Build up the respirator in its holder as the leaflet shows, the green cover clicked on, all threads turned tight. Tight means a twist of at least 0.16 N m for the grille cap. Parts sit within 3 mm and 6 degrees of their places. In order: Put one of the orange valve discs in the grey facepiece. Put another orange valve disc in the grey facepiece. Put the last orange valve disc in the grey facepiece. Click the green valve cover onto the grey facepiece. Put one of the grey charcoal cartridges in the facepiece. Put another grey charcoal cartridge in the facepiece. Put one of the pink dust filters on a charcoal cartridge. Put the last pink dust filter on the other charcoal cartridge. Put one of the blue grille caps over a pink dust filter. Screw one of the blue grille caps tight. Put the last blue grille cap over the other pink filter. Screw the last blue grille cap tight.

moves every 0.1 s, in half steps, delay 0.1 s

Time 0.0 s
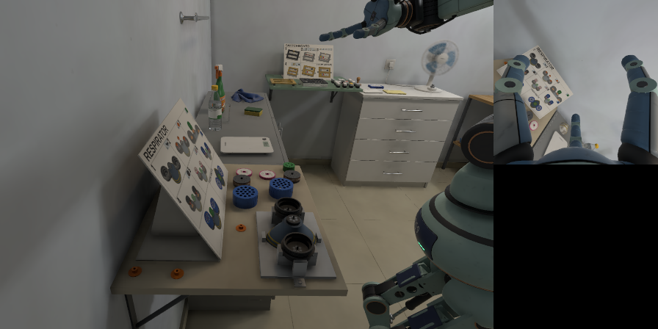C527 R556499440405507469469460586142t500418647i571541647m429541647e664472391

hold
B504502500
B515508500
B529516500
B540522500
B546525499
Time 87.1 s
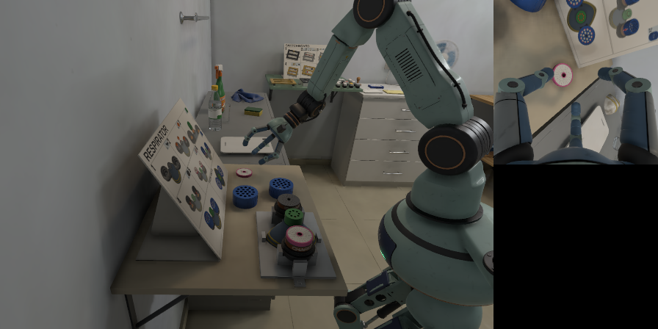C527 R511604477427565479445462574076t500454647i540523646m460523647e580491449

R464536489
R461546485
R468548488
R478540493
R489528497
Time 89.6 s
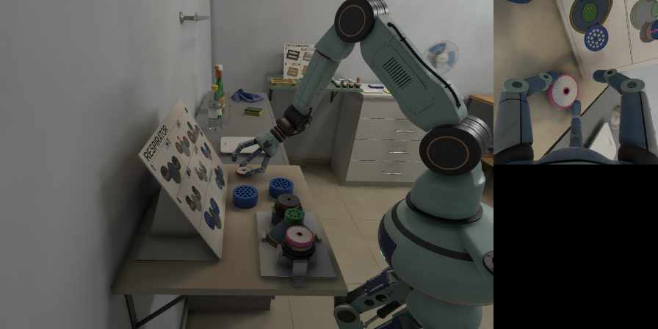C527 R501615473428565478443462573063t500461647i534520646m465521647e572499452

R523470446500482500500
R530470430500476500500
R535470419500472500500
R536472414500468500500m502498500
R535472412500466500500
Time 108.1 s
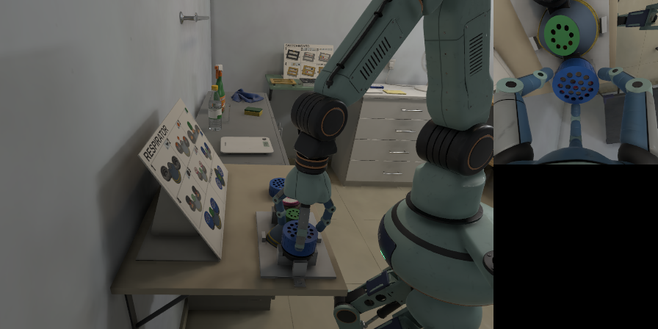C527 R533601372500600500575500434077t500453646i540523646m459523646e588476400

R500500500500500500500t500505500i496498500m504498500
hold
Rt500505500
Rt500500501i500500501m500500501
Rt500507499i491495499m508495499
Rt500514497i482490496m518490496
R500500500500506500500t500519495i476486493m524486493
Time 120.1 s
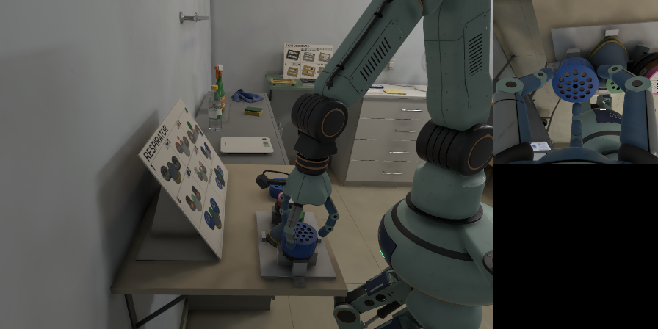C527 R533601372500600500549500587078t500453646i542521647m460525647e588476400

R500494500500404502500m496501500
R500496500502394501500
R500496500502390501500
R500496500500392500500
R500496500500392500500
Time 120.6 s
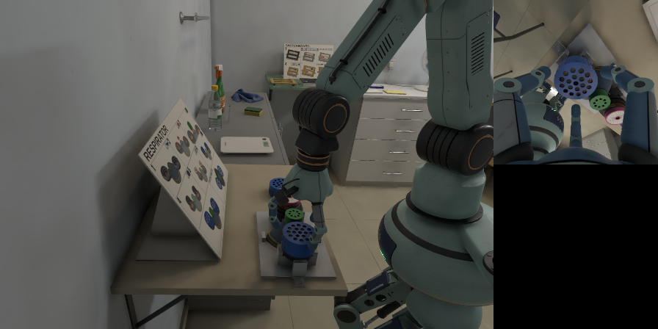C527 R533599372500600500452500588086t500449646i544525646m456526647e589475400

R500496500502390500500
R500496500502390500500
R500496500500392500500
R500496500500392502500
R500498500500392502500
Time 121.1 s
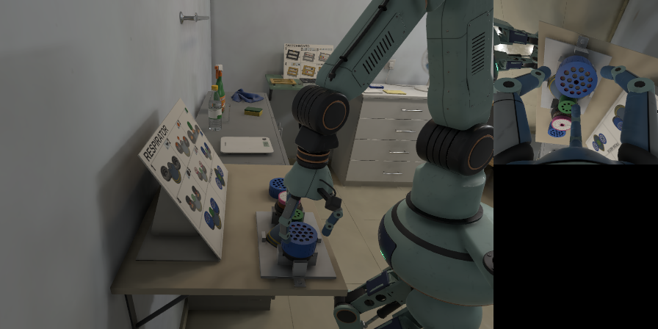C527 R533598372500600500401500513086t500449646i544525646m456526647e590475400

R500498500502398500500
R500498500502438500500
R500498500500478500500
hold
hold
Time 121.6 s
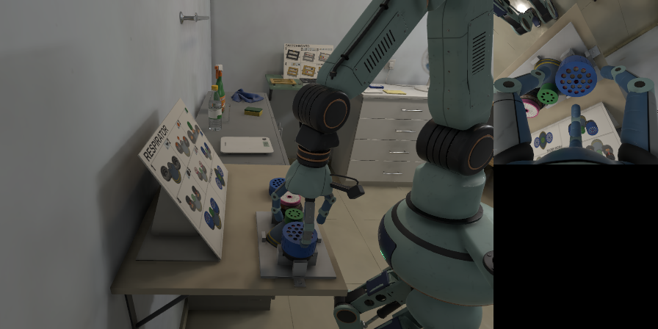C527 R533597372500600500411500455086t500449646i544525646m456526647e591475401

R500484506500496500500
R498470517500490500500
R499468544500482500500
R498474571500474500500
R498488589502466500500
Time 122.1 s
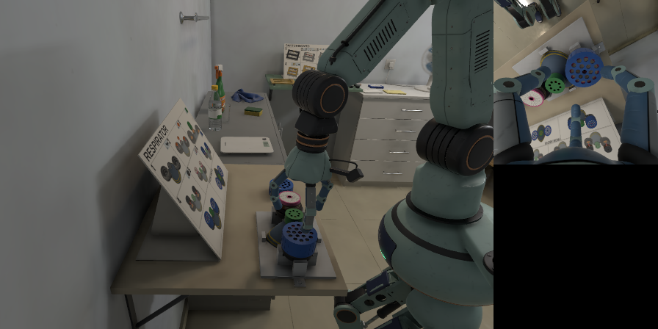C527 R533591379500600500416500446086t500449646i544525646m456526647e595473403

R499502599502462501500
R496510598502462501500
R498514596502462500500
R497514594502462500500
R497514594504462501500
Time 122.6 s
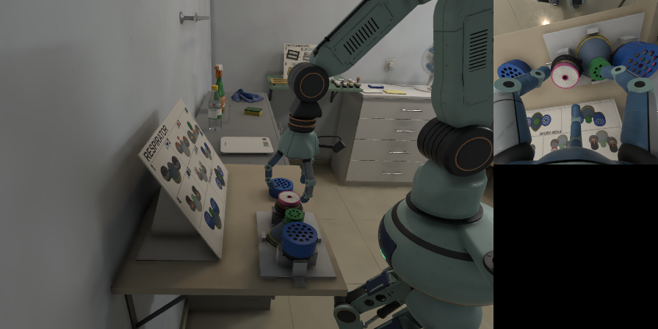C527 R533593408500600499443499418086t500449646i544525646m456526647e598472409

R497514594504460501500
R497516594502460501500
R496518598502462501500
R497522600504462499500
R498532589504466499500
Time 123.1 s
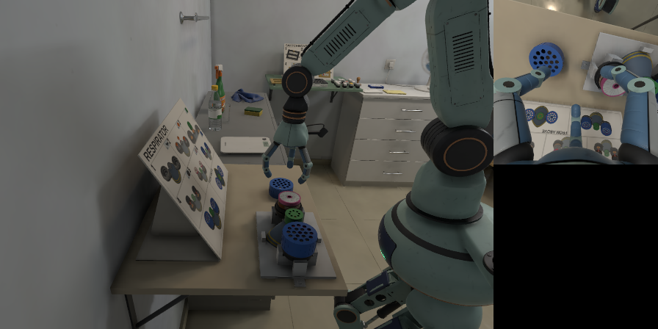C527 R532597431500600499473499404086t500449646i544525646m456526647e594474413

R497538575504472501500
R498538548502480501500
R500532523502488500500
R500518508502494500500
hold
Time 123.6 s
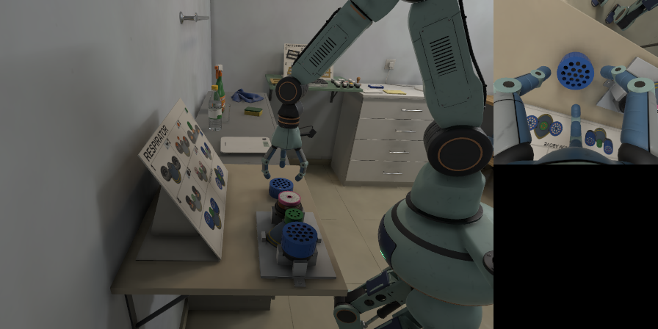C527 R532606445500600499493499400086t500449646i544525646m456526647e585478420

hold
hold
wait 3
R500516500
R502530500
R500536500
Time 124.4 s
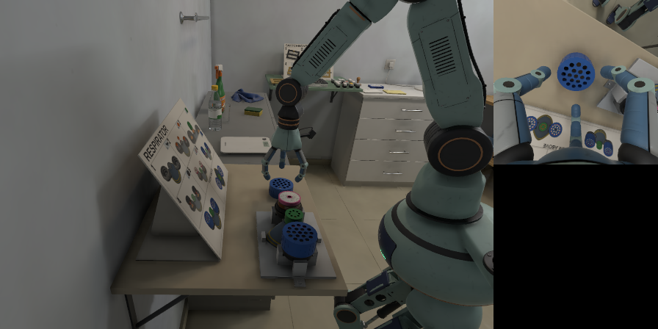C527 R532607445500600500494500400086t500449646i544525646m456526647e584479421

R502534500
R502526500
R500516500
R500506500
hold
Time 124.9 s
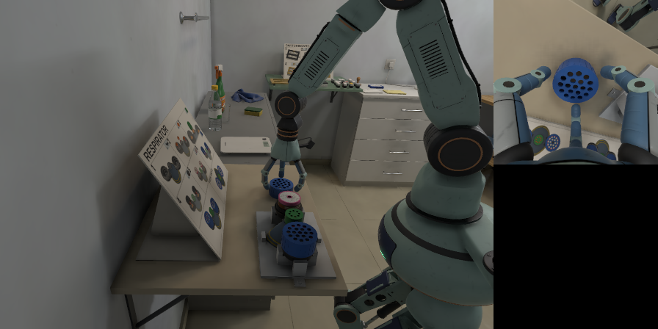C527 R533615445500600500494500400086t500449646i544525646m456526647e579482423

hold
Rt500512500i489494500m510494500
hold
Rt500511500i490495500m510494500
Rt500503499i495497499m505497499
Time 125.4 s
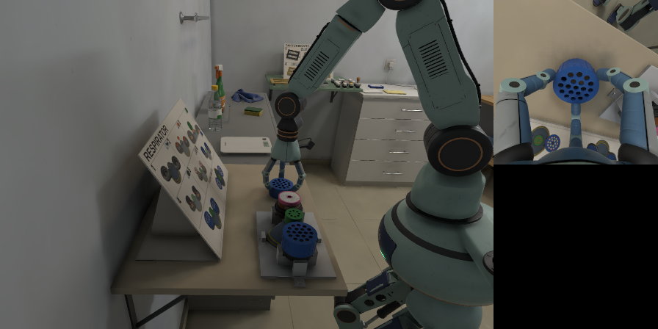C527 R533615445500600500494500400070t500458647i537521647m462522647e579482423

Rt500510497i486492496m514492496
Rt500517496i478487493m522487493
Rt500518496i478487493m522487493
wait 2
R500492500
R500480500500498500500
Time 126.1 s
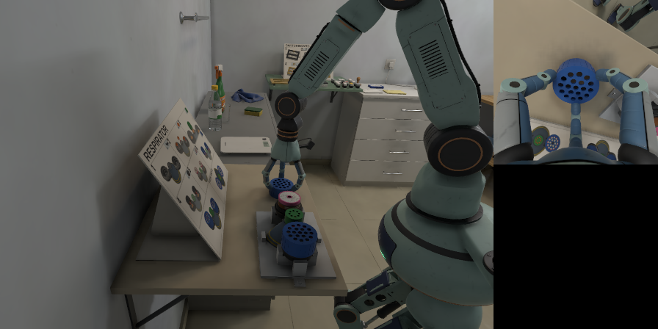C527 R533615445500600500494500400068t500459646i536521646m463521646e579482423

R500464498500494500500
R500450494500488500500
R500432484500478500500
R498420469500470500500
R499422449500466500500
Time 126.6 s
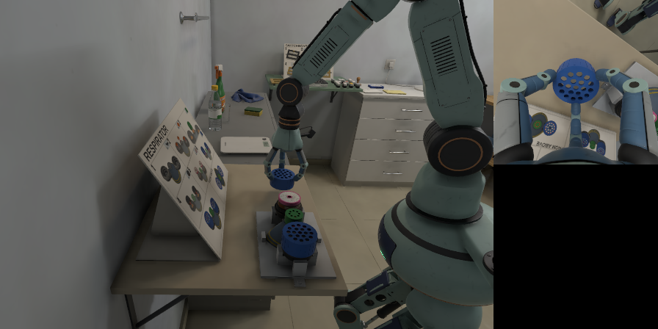C527 R532603443500600500503500400068t500459646i536521646m463521646e587477419

R497434431500464500500
R495450415500462498500
R494466406500460498500
R493480403500462498500
R495490400498464500500i479486493m521488494
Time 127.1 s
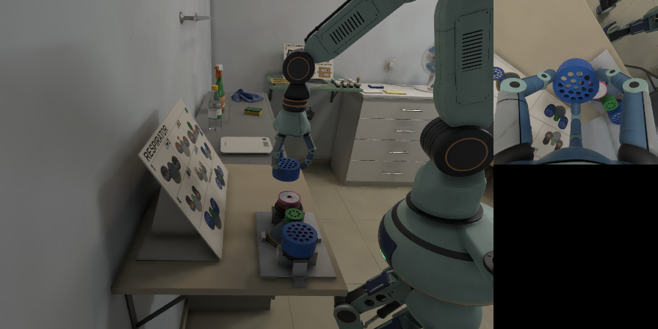C527 R531587424500600501538501407068t500459646i536521646m464521646e600472411

R494502406498468500500
R496512420498474499500
R497524447498482499500
R497528474498488500500
R498516490498494500500
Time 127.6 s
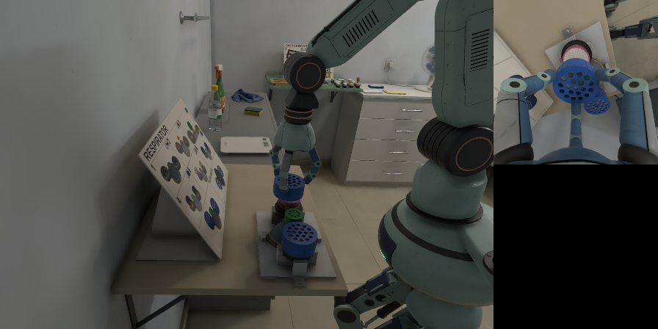C527 R530589401500600501562501422068t500459646i537521646m464521646e597472408

R500506498
hold
hold
hold
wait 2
R506500517
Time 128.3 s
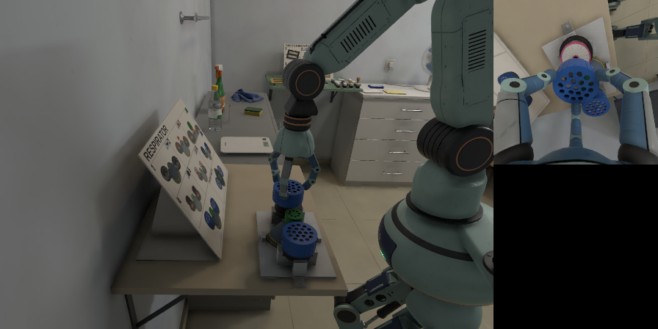C527 R530591401500600500563500422068t500459646i537521646m464521646e597473408

R513500534
R515502535
R511508528
R506516515
R501524504
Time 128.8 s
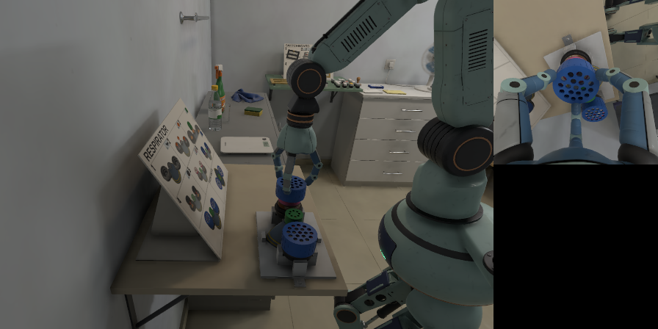C527 R533591408500600500563500422068t500459646i537521646m464521646e599472409

R498528500
R500528500
R500522500
R500516500
R500512500
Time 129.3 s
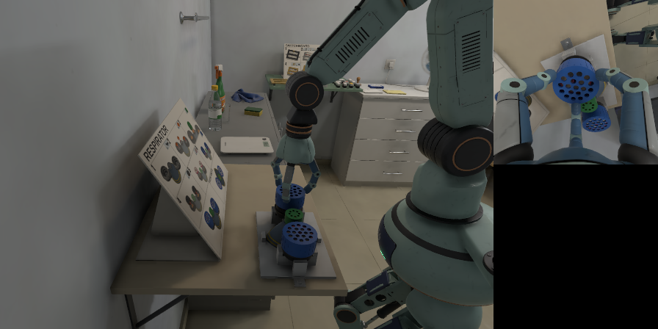C527 R533599408500600500563500422068t500459646i537521646m464521646e593474409

R500510500
R500506500
hold
hold
R500502500500544500500
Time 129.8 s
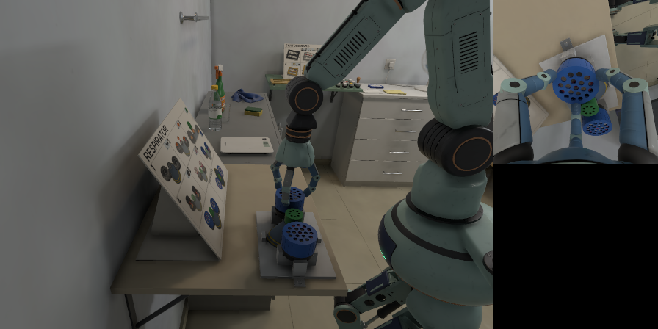C527 R533600408500600500563500422068t500459646i537521646m464522646e592474409

R500502500500588500500
R500502500498604500500
R500502500498606500500
R500502502498606500500
R500502500498606500500
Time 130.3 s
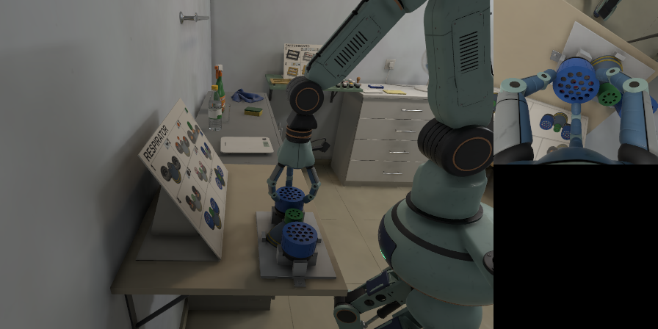C527 R533600408500600500487500401068t500459646i537520646m464522646e592474409

R500502500498606500500i479486493m520486494
R498502500498606499500
R498502500498604499500
R500502502498606500500
R500502502500606500500
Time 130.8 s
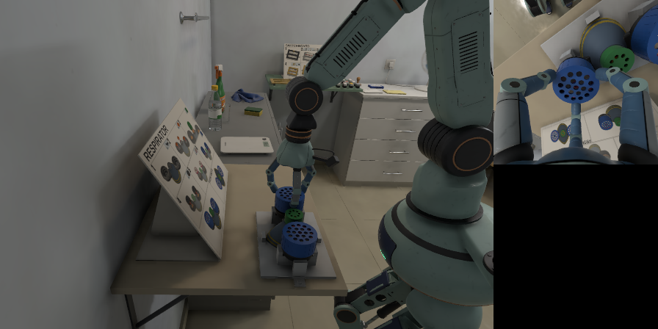C527 R533600408500600500410500457068t500459646i537520646m464521646e592474409

R500502500500604500500
R498502500498604500500
R500502502498606500500
R500502502498608500500
R500502500498606500500i477487493m518487495
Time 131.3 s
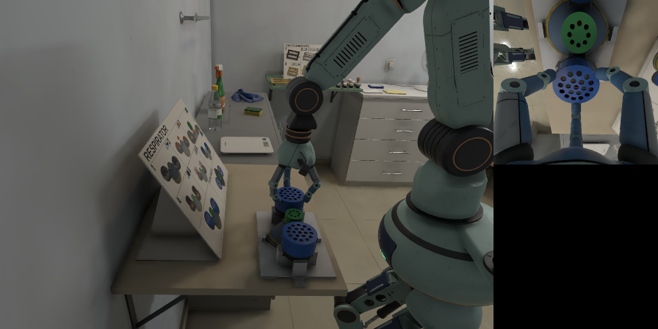C527 R533600408501600500415500552068t500458646i538520646m465521646e592474409

R498502500498606500500
R499502502500606500500
R500502502500604500500
R500504500500604502500
R500502502499604502500
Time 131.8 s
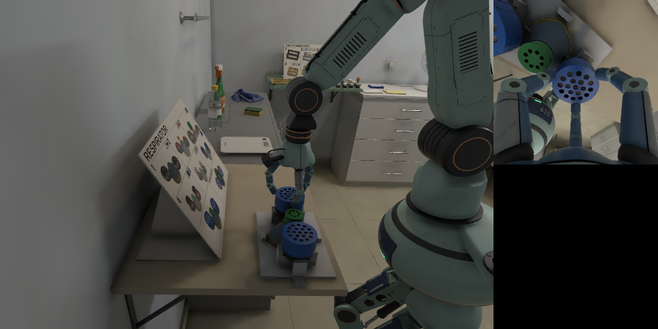C527 R533601408500600500507500600068t500458646i537520646m464521646e592474409

R500502502498606500500
R500504502500606500500
R500502500500606500500
R500502500498606500500
R499504502498598500500t500514497i484491496m514491497
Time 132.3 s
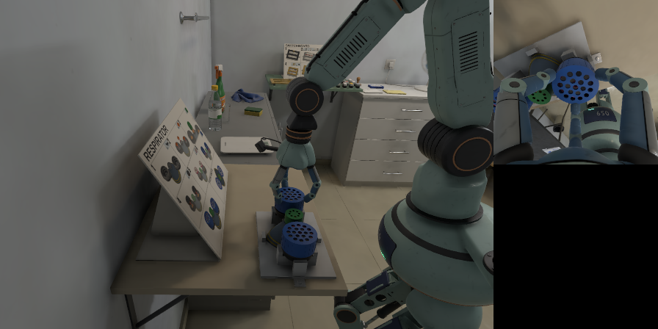C527 R533601408500600500582500557068t500458646i537520646m464520646e592474409

R500502502500562500500t500505499i494497499m505497499
Rt500499500i501500500m499500500
R500502500500504500500t500497500i503501500m498501500
Rt500496500i504502500m498502500
hold
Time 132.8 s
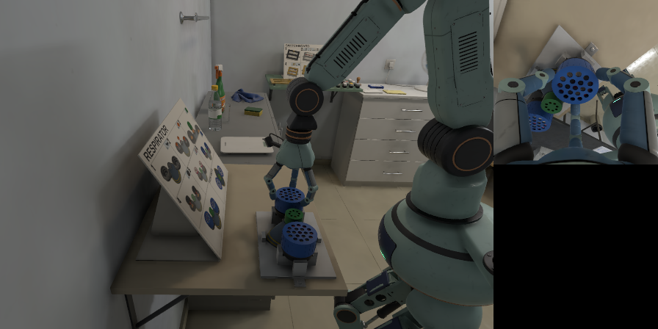C527 R533601408500600500597500523073t500455647i539521646m461521646e592474409

Rt500499500i502501500m499501500
Rm499501500
R500500500500498500500i500501500
R500492500500486500500
R500486500502466500500
R500490500502436500500
